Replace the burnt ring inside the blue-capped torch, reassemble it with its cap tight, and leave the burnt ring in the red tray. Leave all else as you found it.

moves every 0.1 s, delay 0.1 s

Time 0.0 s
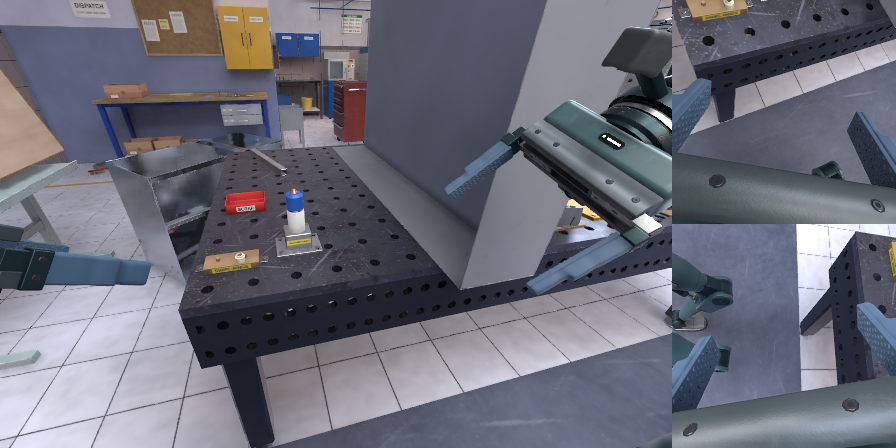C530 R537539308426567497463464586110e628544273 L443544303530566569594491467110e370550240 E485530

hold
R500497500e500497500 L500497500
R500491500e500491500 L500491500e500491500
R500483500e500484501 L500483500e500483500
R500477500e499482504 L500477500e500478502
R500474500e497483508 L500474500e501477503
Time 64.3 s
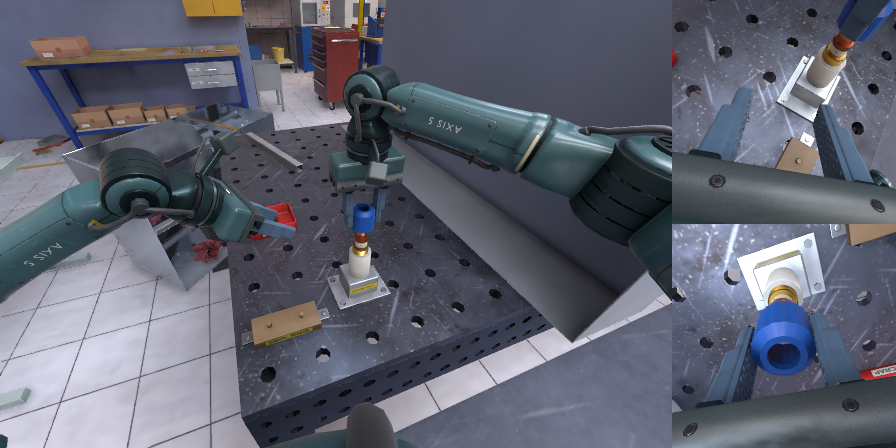C539 R513582350500600500404500473042e572536304 L474576342558565549564500424051e381566278 E506539

L492499500
hold
hold
hold
R500508500
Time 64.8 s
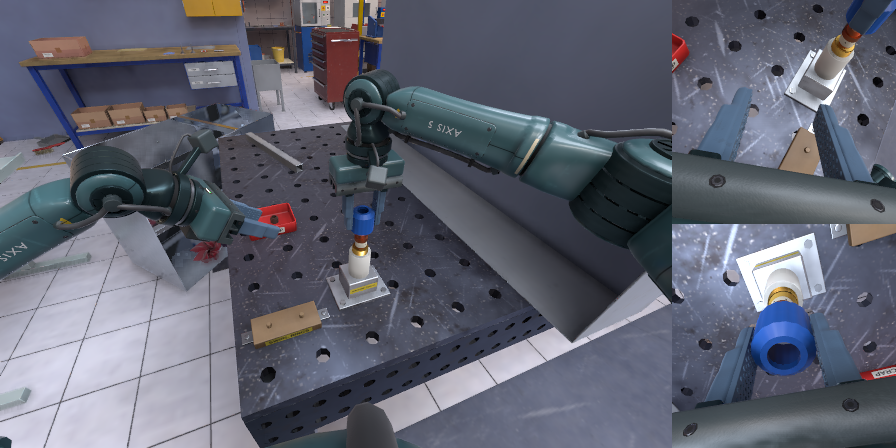C539 R513582350500600500404500473042e572536304 L471576342558565549564500424051e380565276 E506539

R500517501
R500522500
R500520500 L500500500501500499500
R500516500 Le498497498
R499512500 L500500500500500500500
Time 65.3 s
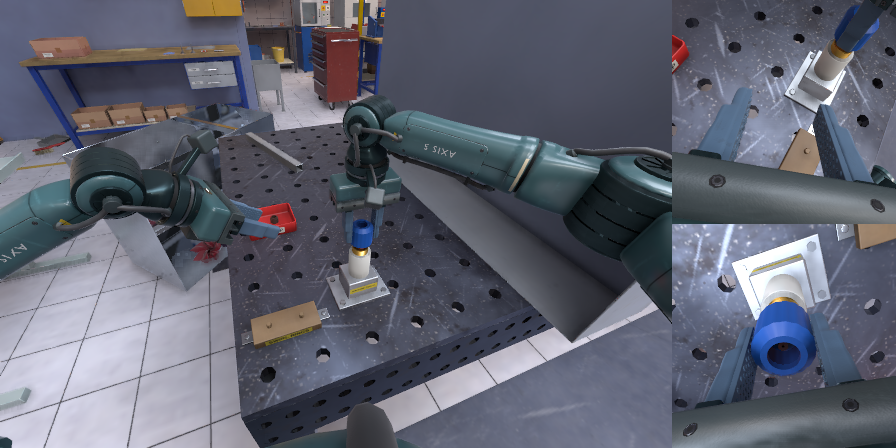C539 R513592350500600500404500473042e572541304 L471576342558565549564500424051e380564276 E506539

R500510500
R500508500
R500505500
hold
hold
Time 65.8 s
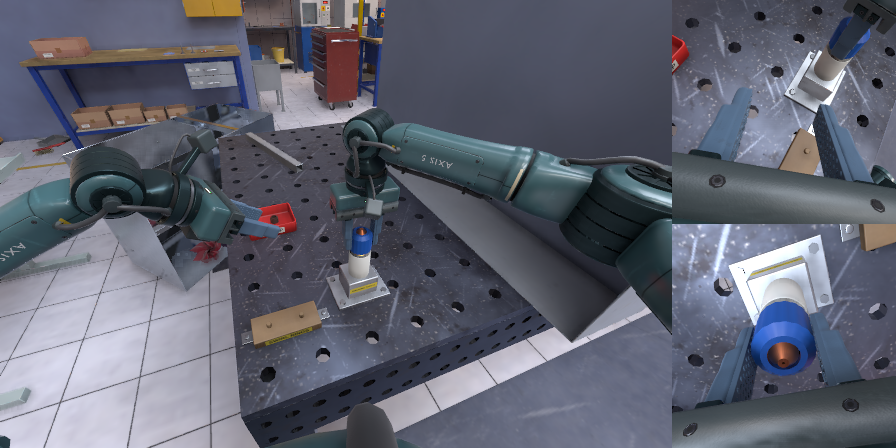C539 R513595350500600500404500473042e572543304 L471576342558565549564500424051e380564276 E506539

R499502500500523500500
R499502500500546500500
R500502500500556500500
R500502501500557500500
R500502501499557500500
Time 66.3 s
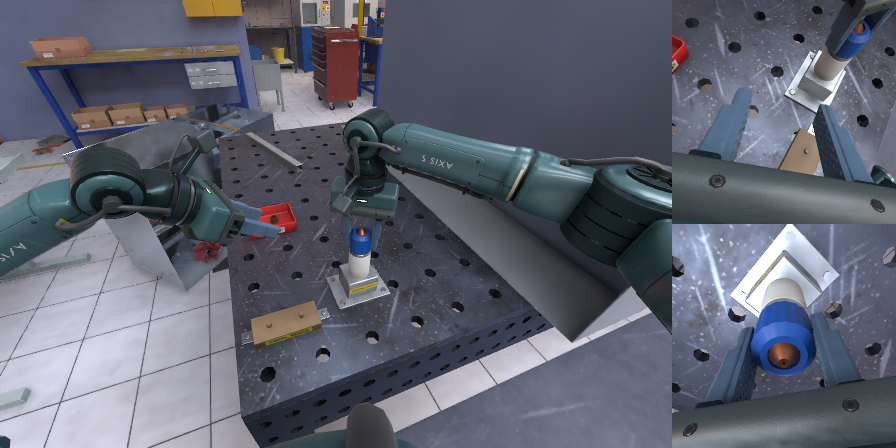C539 R514595350500600500410500544042e572543304 L471576342558565549564500424051e380564276 E506539

R500502501499557500500
R500502500499557500500
R500502500499557500500
R500502500499557500500
R500502500499557500500
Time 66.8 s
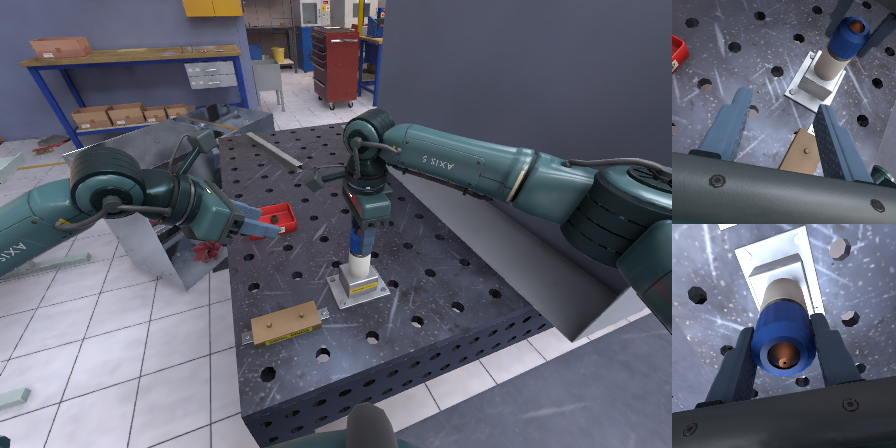C539 R514595350500600501493499600042e573543304 L471576342558565549564500424051e380564276 E506539

R500502500499557500500
R500502500499557500500
R500502500499557500500
R500502500499557500500
R500502500499558500500
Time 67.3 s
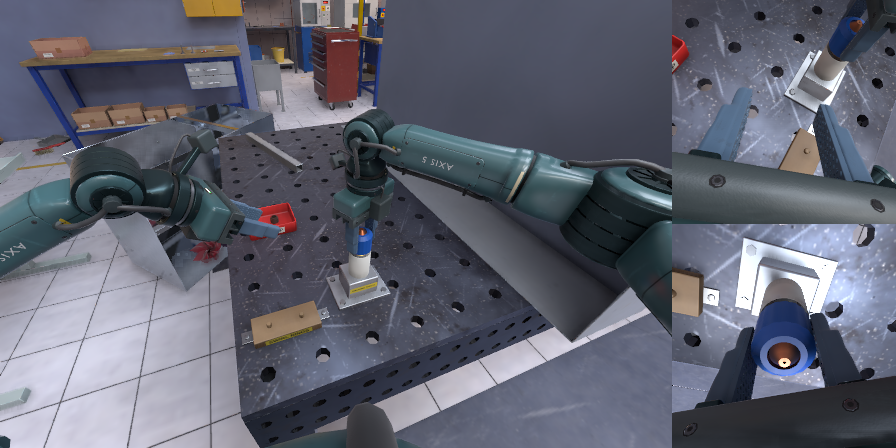C539 R514595350500600501583499556042e573543304 L471576342558565549564500424051e380564276 E506539

R500502500499557500500
R500502500499557500500
R500502500499557500500
R500502500499557501500
R500502500499557501500
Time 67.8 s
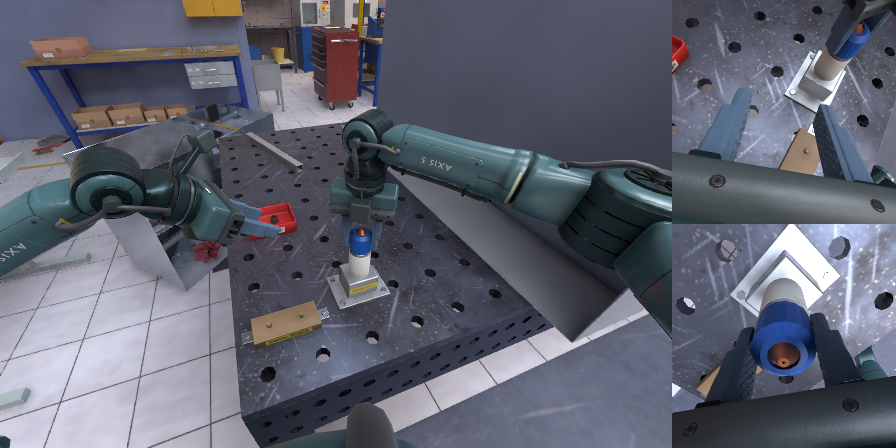C539 R514595350501600501594500467042e572544304 L471576342558565549564500424051e380564276 E506539

R500502500499557501500
R500502500499557501500
R499502500499557501500
R499502500500553500500
R499501500500534501500
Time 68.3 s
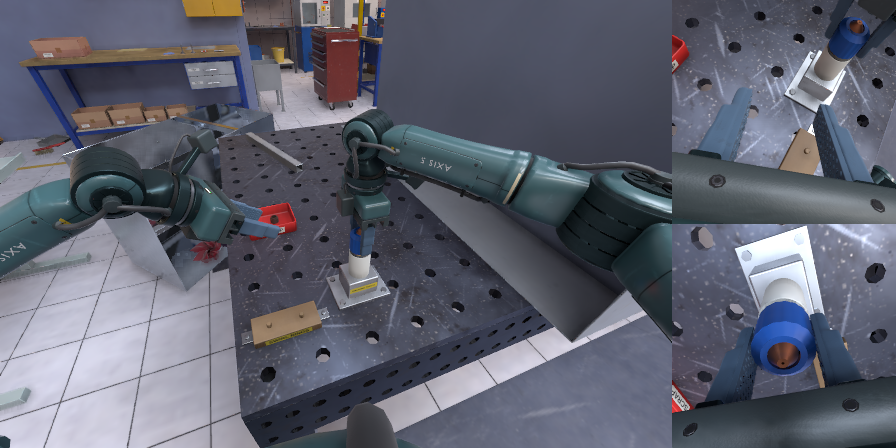C539 R513595350501600500511500401042e572544304 L471576342558565549564500424051e380564276 E506539

R500501500500514501500
hold
hold
R499502500500500501510
R499502500500500501509
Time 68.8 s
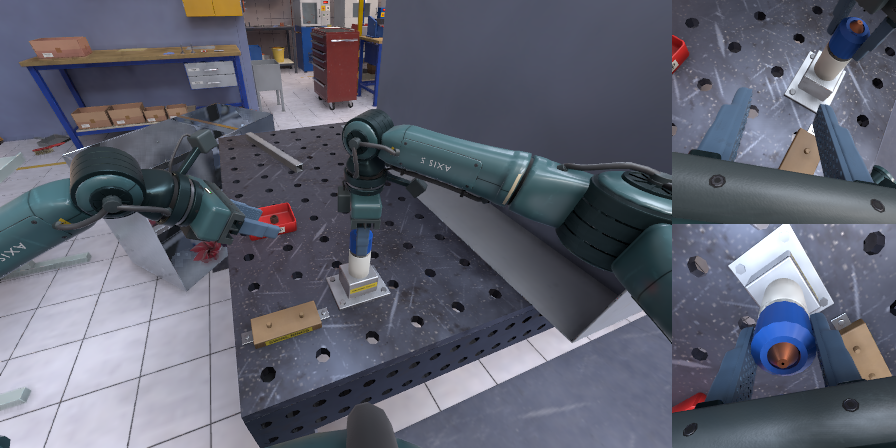C539 R513595350501600500499500400042e572544304 L471576342558565549564500424051e380564276 E506539

hold
R501499500500500500500
R501499500500496500500
R500499500500477500500
R500500500500456500500
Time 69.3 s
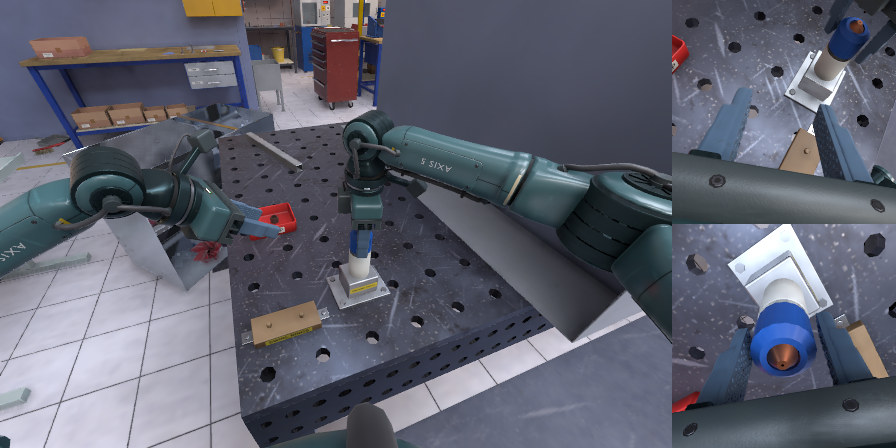C539 R513595350500600500513500401051e572545304 L471576342558565549564500424051e380564276 E506539

R500500500500446500500
R500500500500445501500
R500500500500443501500
R500500500500443500500
R500500500501444500500
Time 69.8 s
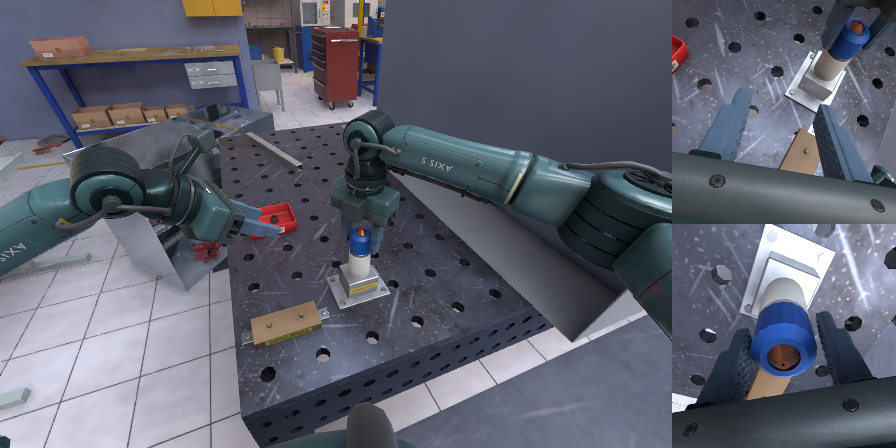C539 R513595350500600500592500460051e572544304 L471576342558565549564500424051e380564276 E506539

R499500500500444500500
R500500500500444500500
R500500500500445501500
R501500500500444501500
R500500500500443500500
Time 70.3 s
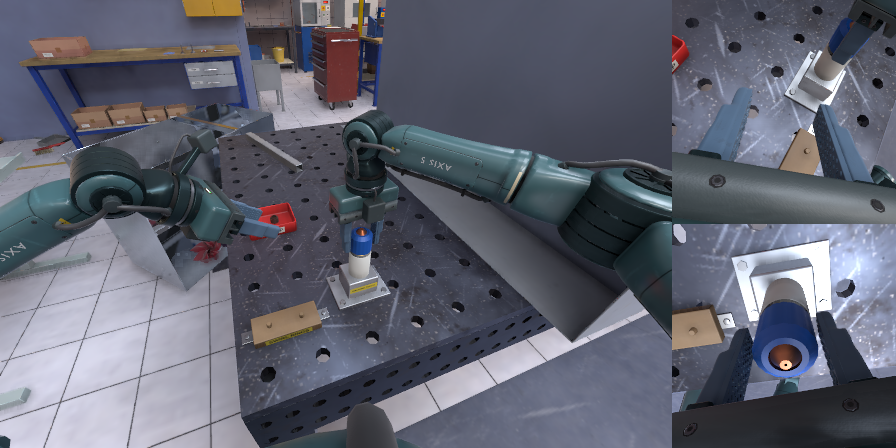C539 R513595350500600500581500559051e572544304 L471576342558565549564500424051e380564276 E506539

R500500500500444500500
R500500500500445501500
R500500500500444501500
R500499500500443500500
R500499500501444500500
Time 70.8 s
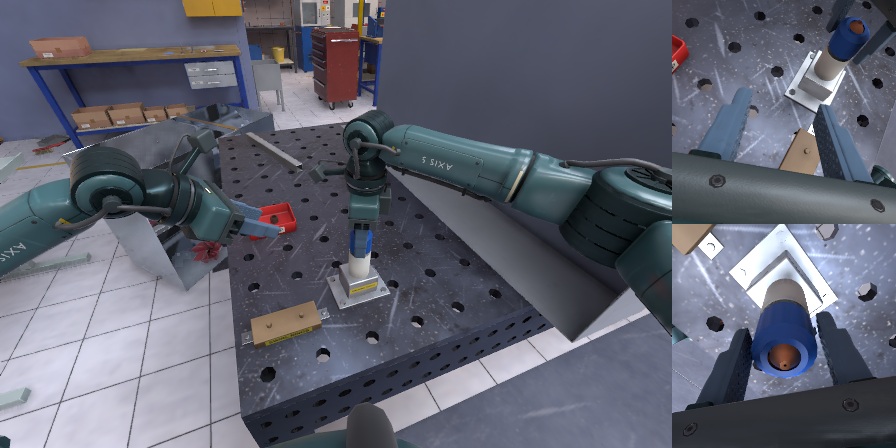C539 R513595350500600500490500600051e572543304 L471576342558565549564500424051e380564276 E506539

R500500501500444501500
R500500501500444501500
R500500500500444500500
R500500500500443500500
R500500500500443500500
